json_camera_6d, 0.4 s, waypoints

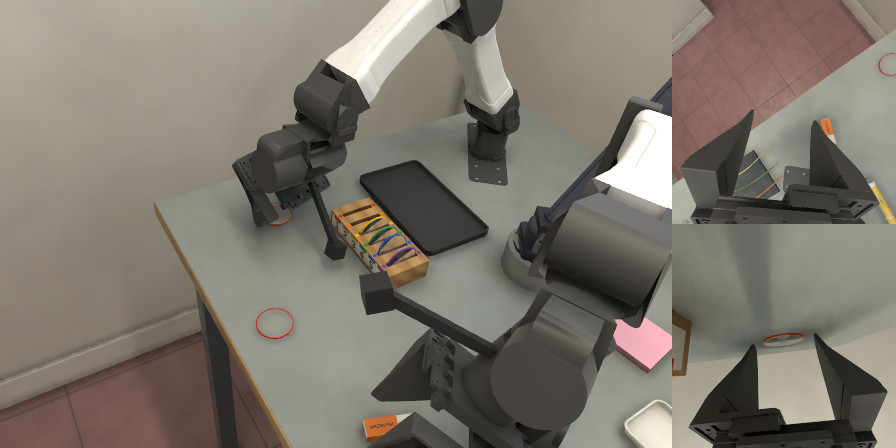R -93 -21 930, -55 21 81, -68 46 -57, 75. L 36 171 510, -58 67 47, 22 -42 88, 75. Camera 621, 6 -75 -66
{"right": {"position": [-0.093, -0.021, 0.930], "rotation": [0.495, 0.862, 0.107, -0.677, 0.460, -0.575], "gripper": 0.075}, "left": {"position": [0.036, 0.171, 0.510], "rotation": [-0.789, -0.606, -0.098, 0.216, -0.424, 0.879], "gripper": 0.075}}

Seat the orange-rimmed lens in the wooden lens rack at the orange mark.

{"right": {"position": [-0.093, -0.021, 0.930], "rotation": [0.493, 0.863, 0.110, -0.677, 0.460, -0.575], "gripper": 0.066}, "left": {"position": [0.036, 0.171, 0.510], "rotation": [-0.789, -0.606, -0.098, 0.217, -0.425, 0.879], "gripper": 0.075}}
